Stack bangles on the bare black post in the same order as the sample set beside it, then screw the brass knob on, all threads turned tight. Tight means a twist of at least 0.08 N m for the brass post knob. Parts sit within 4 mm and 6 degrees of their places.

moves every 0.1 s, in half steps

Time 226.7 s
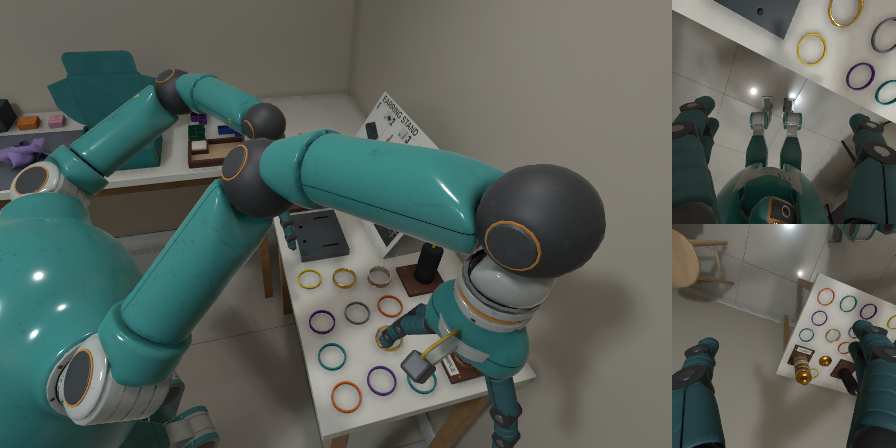C544 R532599292500600500439500579126t500425646i512574647m488574647e481569339 L472642399501600500561500421126t500575645i512426647m488426647e417596448

hold
B501501505
B504505516
B507511532
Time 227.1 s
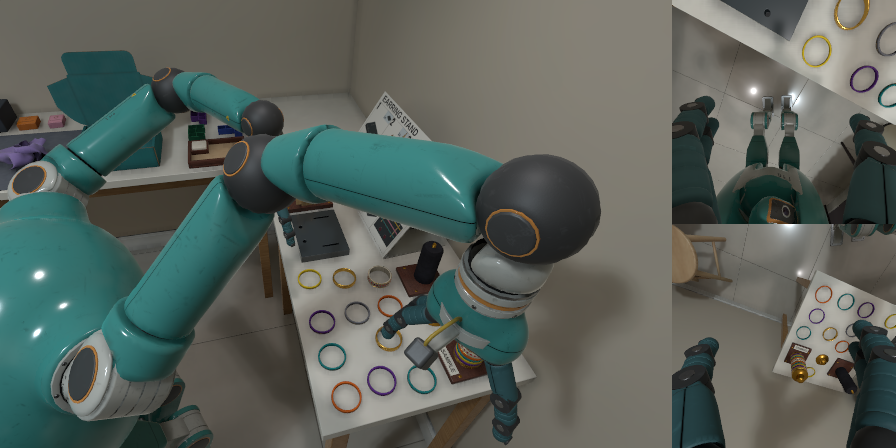C544 R533600296500600500437499578126t500425646i512574647m488574647e480569342 L471642401500600500563500422126t500575645i512426647m488426647e415596450

B511516547
B513520559
B515522566
B515523570
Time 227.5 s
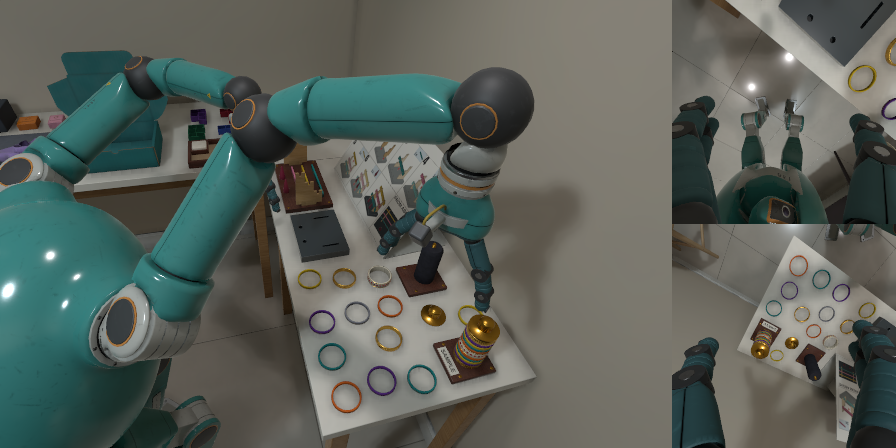C544 R537600331499600500425500566126t500425646i512574647m488574647e477569368 L458642425501600500575500434126t500575645i512426647m488426647e395596463

B515523570
B514522566
B513519558
B510515546
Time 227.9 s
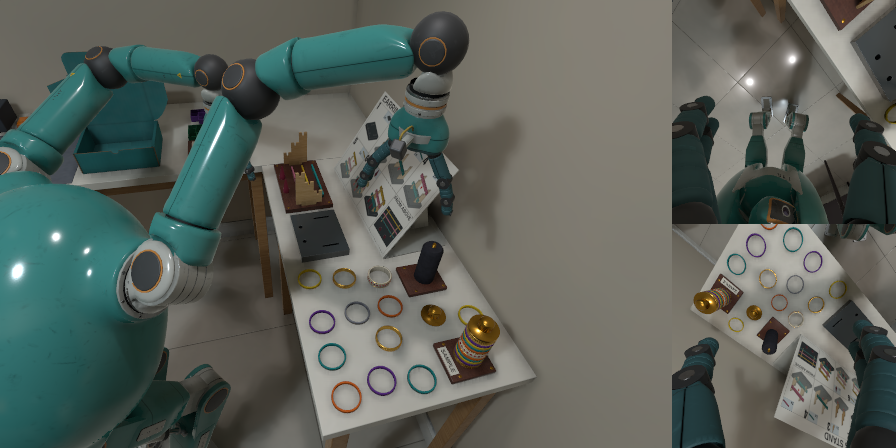C544 R532599377500600499413500549126t500425646i512574647m488574647e468569397 L435642452501600500587499451126t500575645i512426647m488426647e368596475

B507510531
B503505515
hold
hold
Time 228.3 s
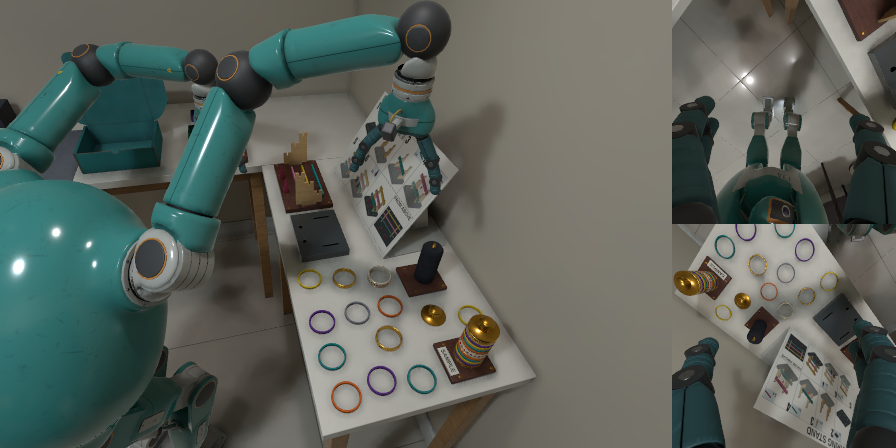C544 R530599385500600500411500545126t500425646i512574647m488574647e464569406 L431642456501600500589499455126t500575645i512426647m488426647e360596477

hold
hold
hold
hold
hold
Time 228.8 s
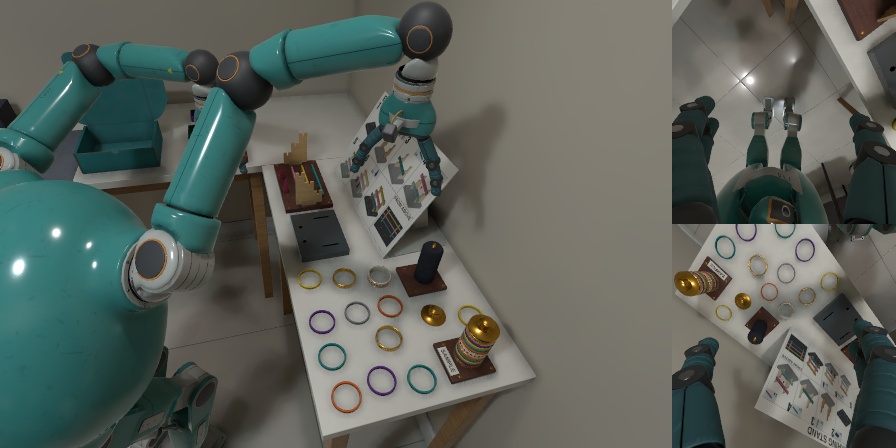C544 R531599385500600500411500545126t500425646i512574647m488574647e464569405 L431642455501600500589500455126t500575645i512426647m488426647e360596477

R502506494500504500500t500506500i500494500m500494500 L494500502
R503512486502508500500t500512500i500488500m500488500 L486500507
R506526475502510500500t500511500i500489500m500489500 L477500512
R510540465500512500500t500509499i500490499m500490499 L465500519
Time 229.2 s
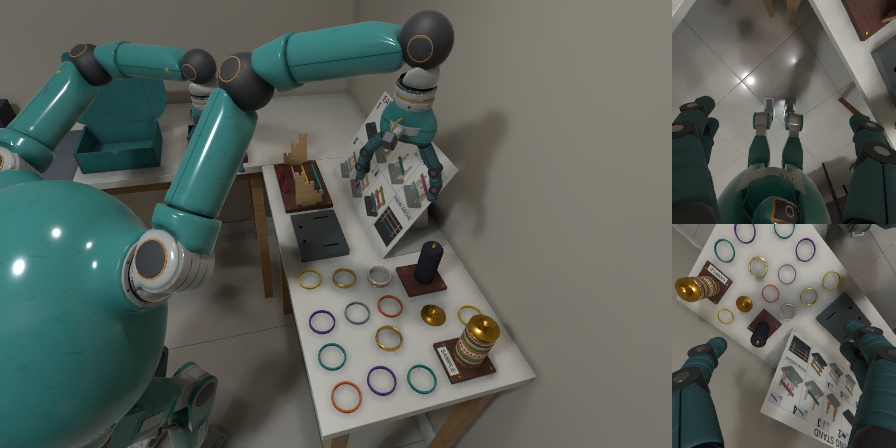C544 R531601383500600501413499549114t500434646i512565647m488565647e465569405 L429642456501600500589500455126t500575645i512426647m488426647e357596478

R511556459500514500500t500507500i500489500m500489500 L452500526
R511566457500514500500t500506500i500489500m500489500 L442500530
R511572459500514500500t500506500i500488500m500488500 L438500533
R509574461500512500500t500507500i500489500m500489500 L440500530
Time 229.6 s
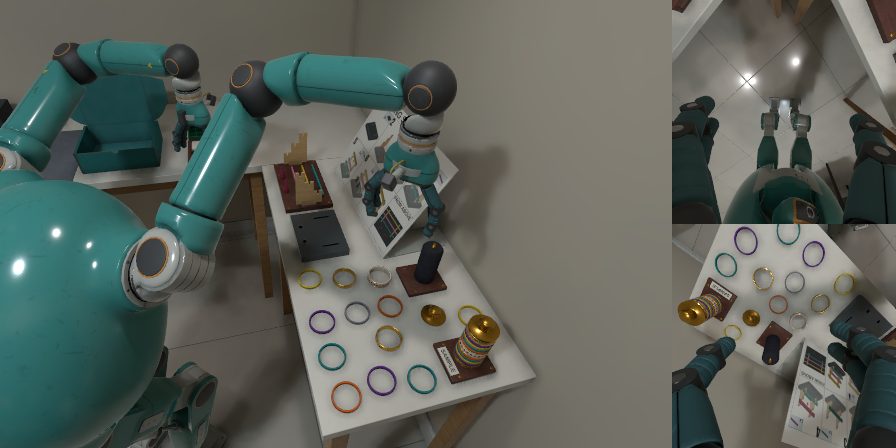C544 R533616373500600501419499558090t500443646i512551647m488551647e469574407 L416642463501600500589499455126t500575645i512426647m488426647e345597482

R510578465500512500500t500507500i500489500m500489500e523522506 L448500526
R510578467498514500500t500508500i500495500m500495500e523522506 L459500521
R510580469498514500500t500508500i500495500m500495500 L473500514
R508580471500514500500t500509500 L485500509
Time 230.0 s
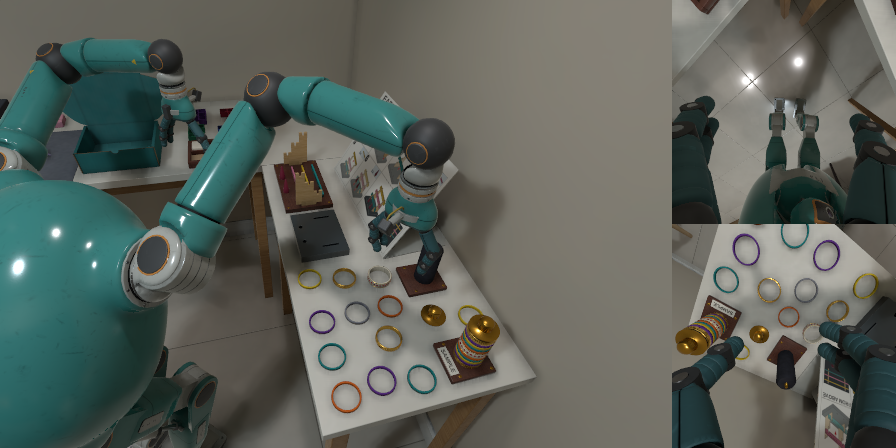C544 R535631367499600501424499565074t500451646i512542647m488542647e474579409 L408642467501600500589499455126t500575645i512426647m488426647e335598483

R508580473500514500500t500499500 L492500505
R508582473500514500500t500508499i500490499m500490499
R506582475500512500500t500504500i500499500m500499500
R505582480500512500500t500510499i500494499m500494499
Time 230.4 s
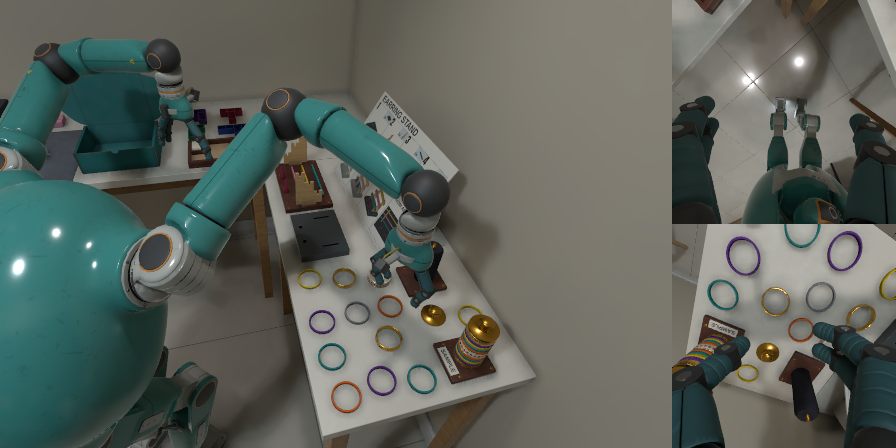C544 R537650360499600501432499573059t500459645i512535646m488535646e481586410 L406642468501600500589500455126t500575645i512426647m488426647e334598483

R505584482500514500500t500501500i500504500m500504500e526530500
R505582486500514500500
R503574490500514500500
R502560494500514500500
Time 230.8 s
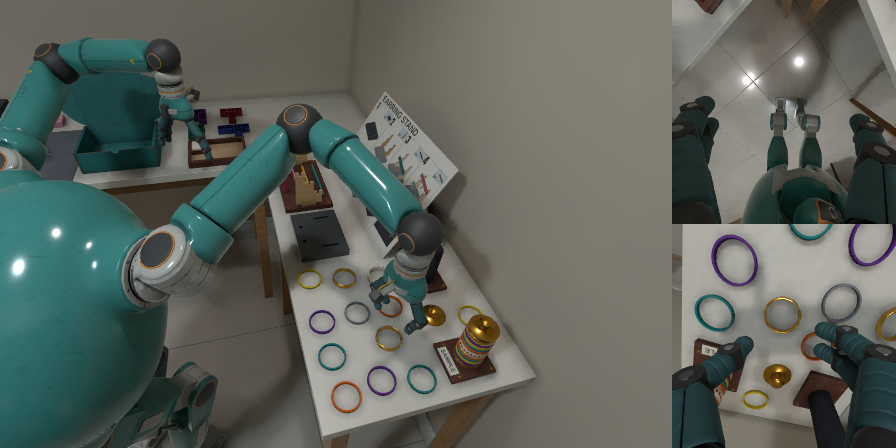C544 R538668357499600501440499580060t500461645i512538646m488538646e487593410 L406642468501600500589500455126t500575645i512426647m488426647e334598483

R500542496500512500500
R500526498500508498500
R500512500
hold
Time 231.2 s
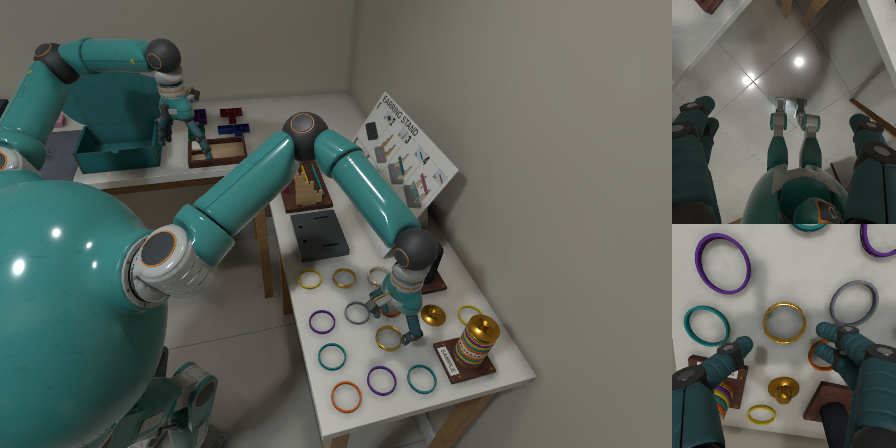C544 R538674356500600501445499584061t500460645i512539646m488539646e489597410 L406642468501600500589500455126t500575645i512426647m488426647e334598483

hold
R500508500
R500518502
R500532502500500502500
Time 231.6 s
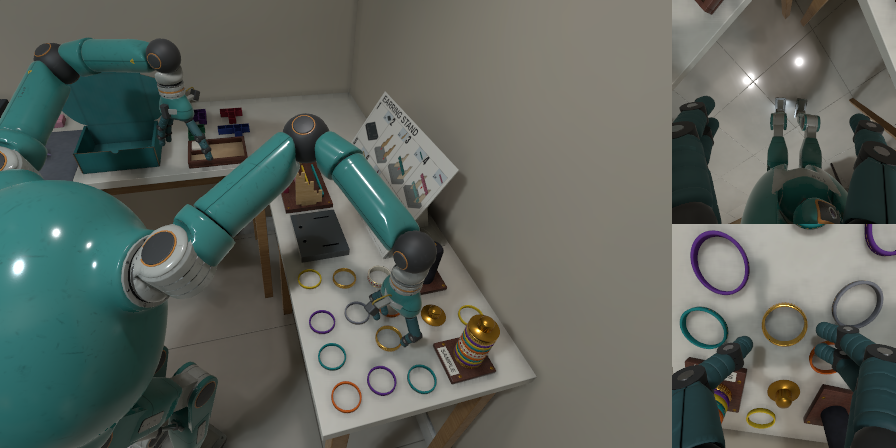C544 R538677357500600501445499583061t500460645i512539646m488539646e489597410 L406642468501600500589500455126t500575645i512426647m488426647e334598483

R502544504
R502546502
R500540500t500504500i500496500m500496500
R500528500t500505500i500495500m500495500
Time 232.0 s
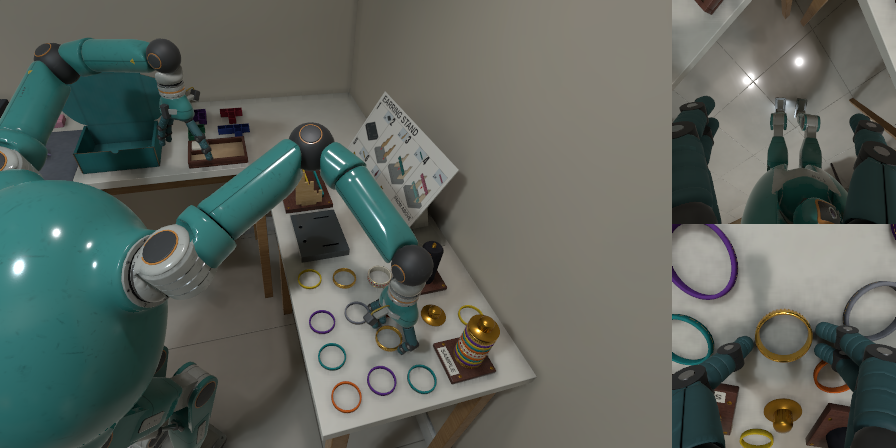C544 R538686357499600501445499583058t500462645i512537646m488537646e491602410 L406642468501600500589500455126t500575645i512426647m488426647e334598483

R500516500t500505500
R500506500t500505500i500499500m500495500
Rt500501500m500499500
Rt500505500i500497500m500498500
Rt500508499i500494500m500495500
Rm500495499
R500506502t500509498i500493499m500494499
R500504502
R500494502
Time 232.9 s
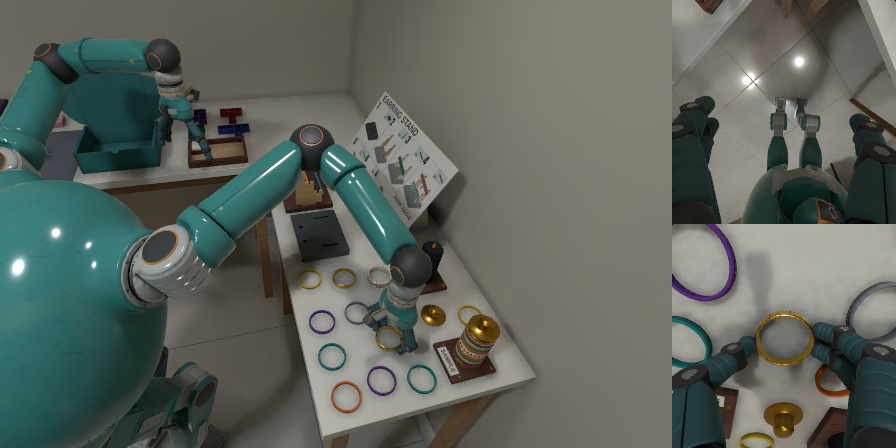C544 R538687357499600501445499583053t500465645i512535646m488534646e492603410 L406642468501600500589500455126t500575645i512426647m488426647e334598483

R500480504500500500500
R509456515500496500500
R518438531500490500500e478470506
R528430548500482500500
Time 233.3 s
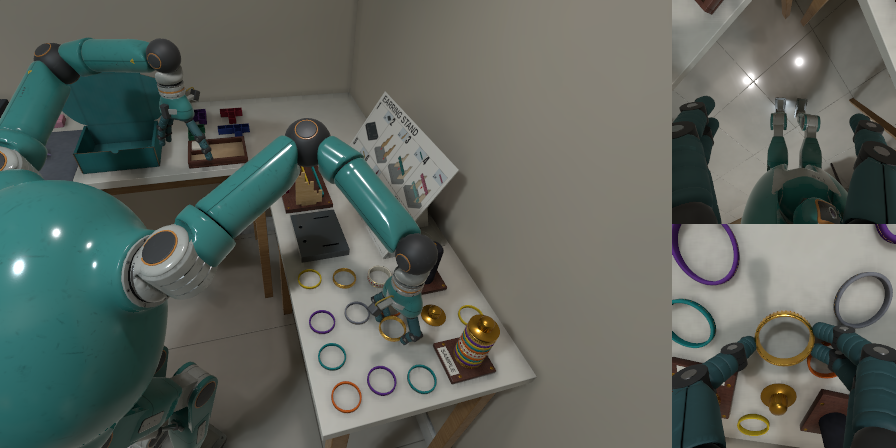C544 R540679360499600501442499582053t500465645i512535646m488534646e489599411 L406642468500600500589500455126t500575645i512426647m488426647e334598483

R534432558500478500500
R537434566500478500500
R539438567500478500500
R541440569500478500500
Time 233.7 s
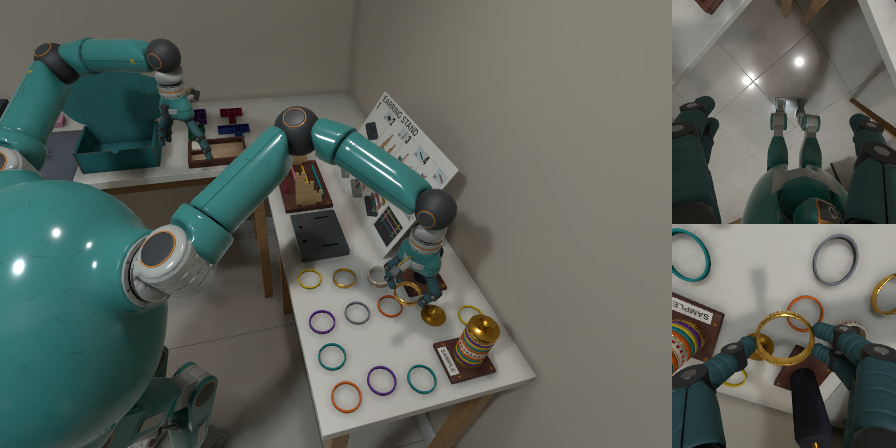C544 R547666372499600501431499572053t500465645i512535646m488534646e485595413 L406642468500600500589500455126t500575645i512426647m488426647e335598483

R541444571500478500500
R543450573500478500500
R544456575500478500500
R543466573500476500500
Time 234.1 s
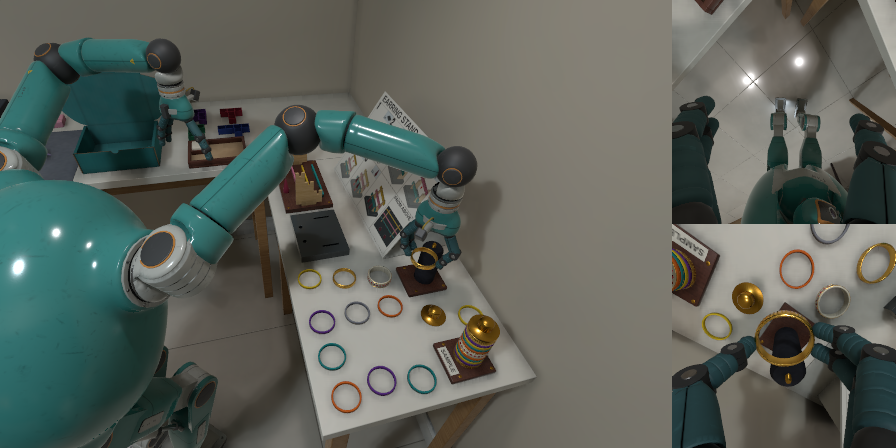C544 R557653390499600500419499558053t500465645i512535646m488534646e486594411 L406642468500600500589500455126t500575645i512426647m488426647e334598483

R539478567502478500500
R528490548502482500500
R518498531502486500500
R509502515
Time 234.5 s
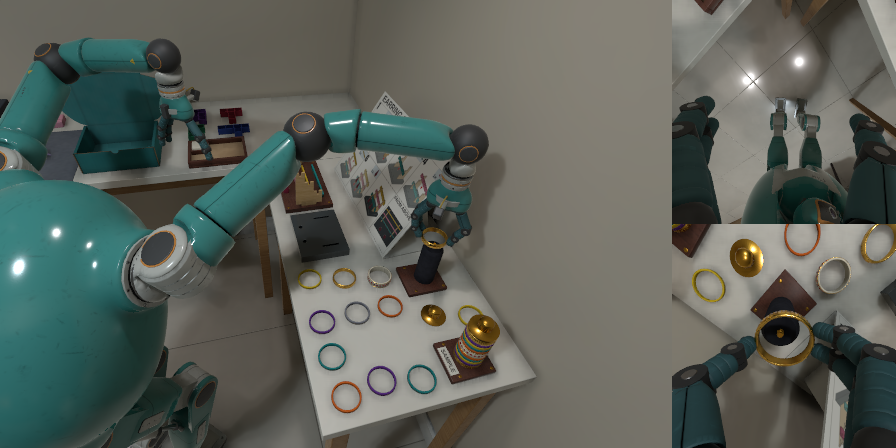C544 R564650400498600500411499546053t500465645i512535646m488534646e490596409 L406642468501600500589500455126t500575645i512426647m488426647e334598483

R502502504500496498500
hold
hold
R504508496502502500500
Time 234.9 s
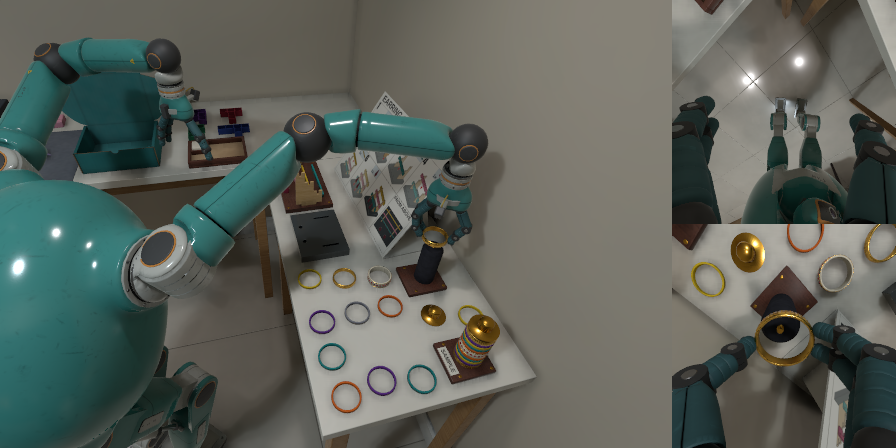C544 R564650401499600500411499545053t500465645i512535646m488534646e490596409 L406642468501600500589500455126t500575645i512426647m488426647e334598483

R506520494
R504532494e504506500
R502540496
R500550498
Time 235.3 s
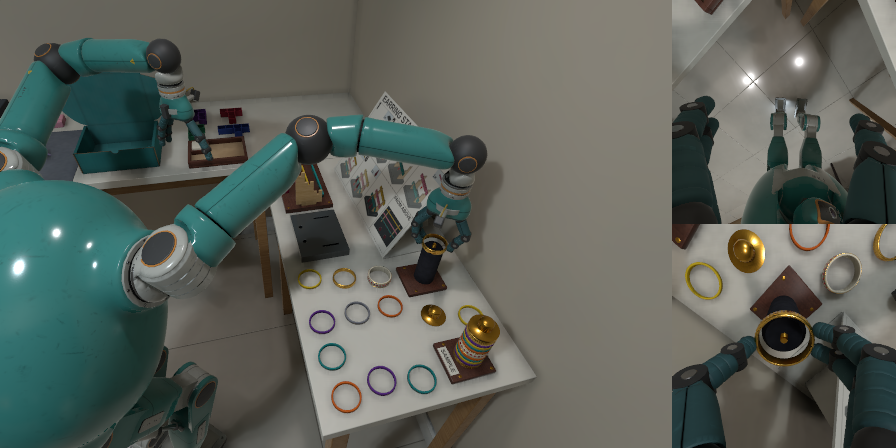C544 R565657400499600501411499546053t500465645i512535646m488534646e490598409 L406642468500600500589500455126t500575645i512426647m488426647e335599483

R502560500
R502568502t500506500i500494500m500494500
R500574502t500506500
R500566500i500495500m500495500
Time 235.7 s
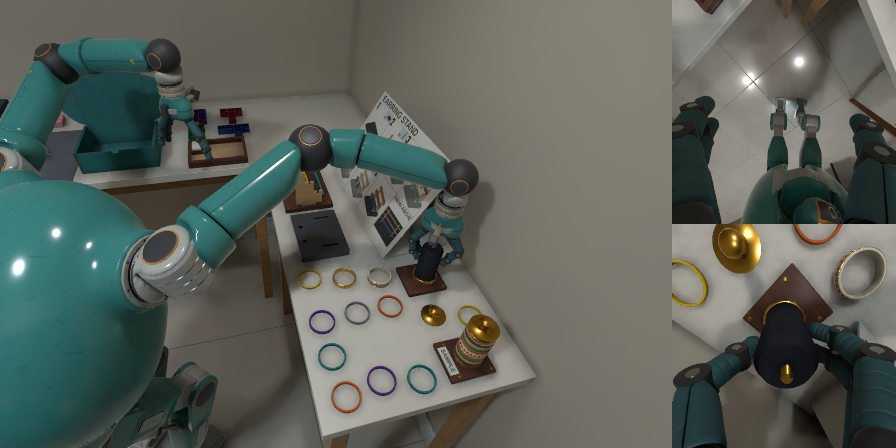C544 R565670400499600501411499546044t500470645i512531646m488530646e491605411 L406642468501600500589500455126t500575645i512426647m488426647e334599483

R500552500t500505499m500496499
R500536500t500502500i500499500m500499500
R500524500t500499500i500501500m500501500
R500512500t500498500i500503500m500503500
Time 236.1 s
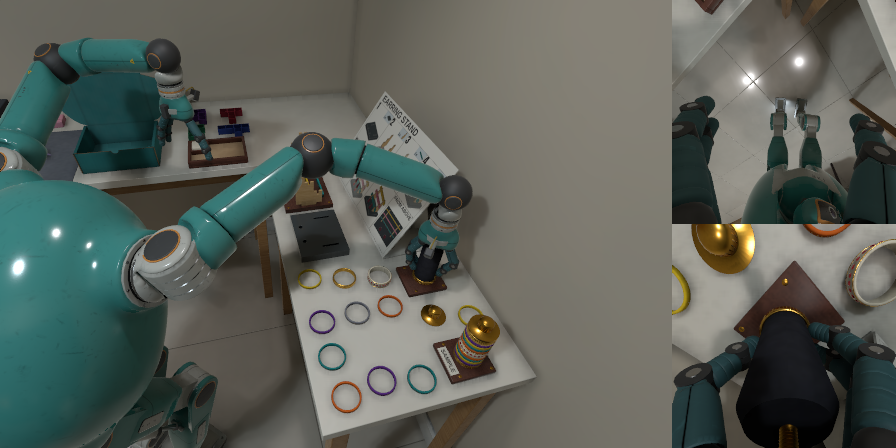C544 R565678400499600501411499546045t500469645i512531646m488531646e492609413 L406642468501600500589500455126t500575645i512426647m488426647e334599483

Rt500497500i500504500m500504500
Rt500496500i500505500m500505500
Rt500493500i500506500m500506500
Rm500505500
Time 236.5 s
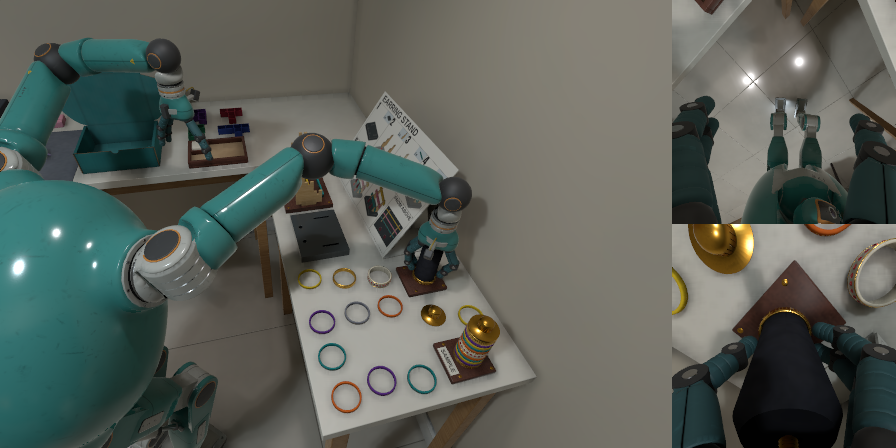C544 R565679400499600501411499546054t500464645i512536646m488535646e492609413 L406642468501600500589500455126t500575645i512426647m488426647e334599483

hold
R500496500
R500484500
R500466500
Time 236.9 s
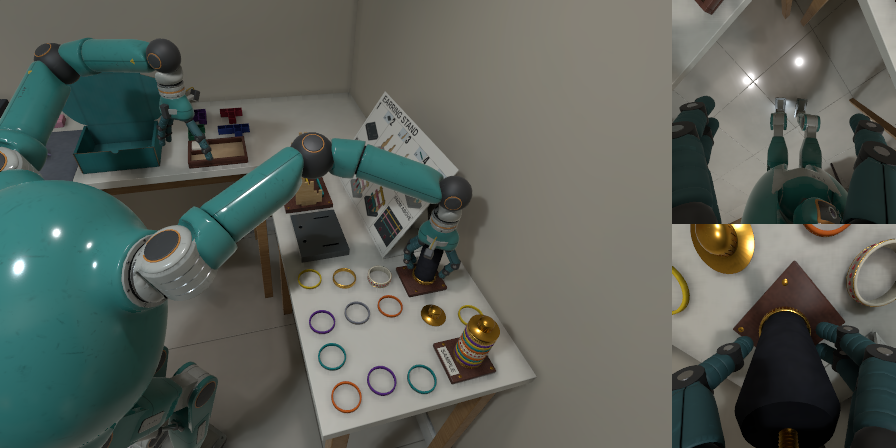C544 R565678400499600501411499546061t500461645i512538646m488538646e492608413 L406642468500600500589500455126t500575645i512426647m488426647e334599483

R500438500500504500500
R498420500500508500500
R498416498500512500500t500499500
R491430491498514502500
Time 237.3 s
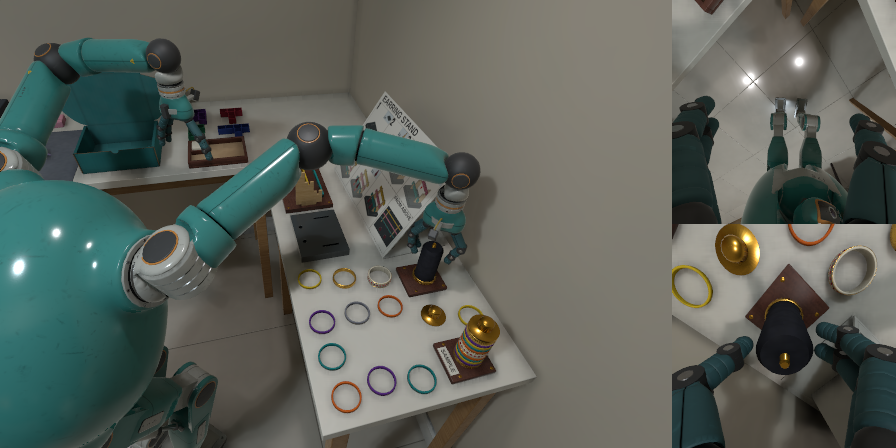C544 R565662400500600501413499550061t500461645i512539646m488538646e490601411 L406642468501600500589500455126t500575645i512426647m488426647e334599483

R476462472500516502500
R458494453500516500500e471472512
R442518440500514500500
R429530435500514500500
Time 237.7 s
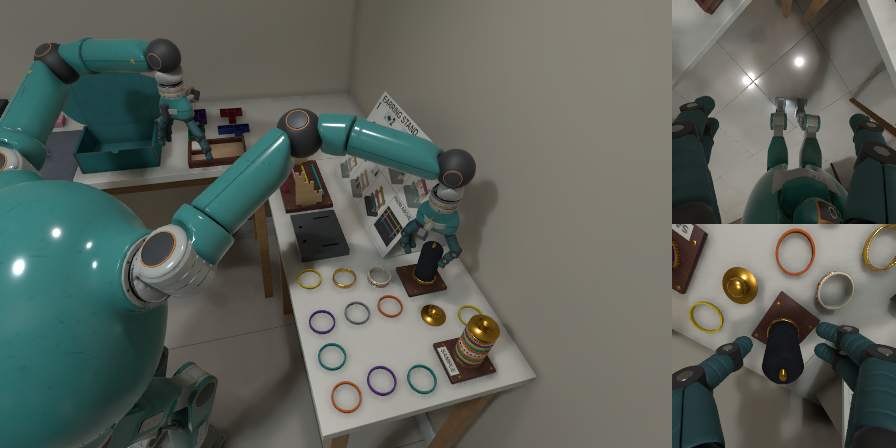C544 R556659391499600501420499560062t500460645i512539646m488538646e485596413 L406642468500600500589500455126t500575645i512426647m488426647e335598483

R425536435500516500500
R421538440498516500500
R418540446498514500500
R416538452500514500500
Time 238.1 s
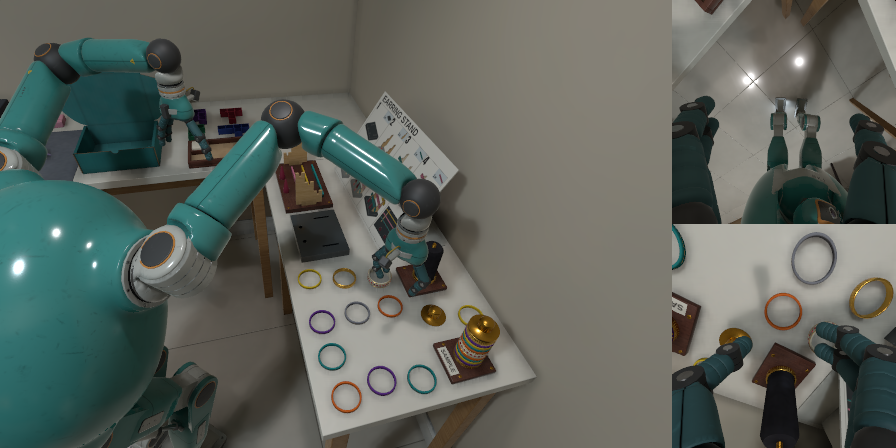C544 R542666379500600501426499567062t500460645i512539646m488538646e477594418 L406642468500600500589500455126t500575645i512426647m488426647e335598483

R412538454500516502500e473492512
R409536461500516502500e471492512
R405536467498516502500e467494514
R406532473498516500500e465498517
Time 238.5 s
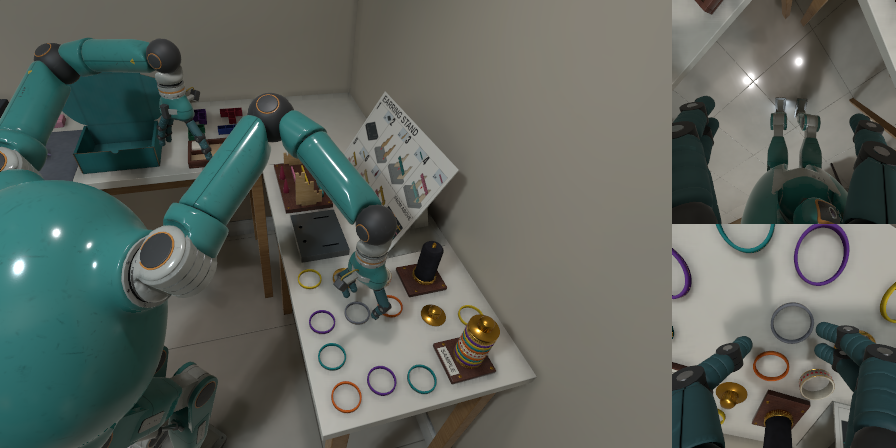C544 R519675369499600501435499576062t500460645i512539646m488538646e470593421 L406642468500600500589500455126t500575645i512426647m488426647e335599483

R410528480500514500500
R421522488500514502500
R441516492500512502500
R466510496500510502500
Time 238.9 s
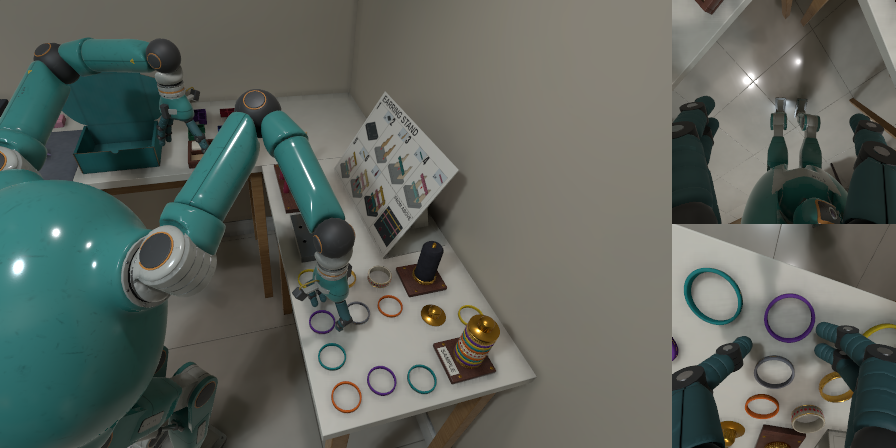C544 R503680366500600501444499583062t500460645i512539646m488538646e464593424 L406642468500600500589500455126t500575645i512426647m488426647e334598483

R486504499
hold
hold
R500508502
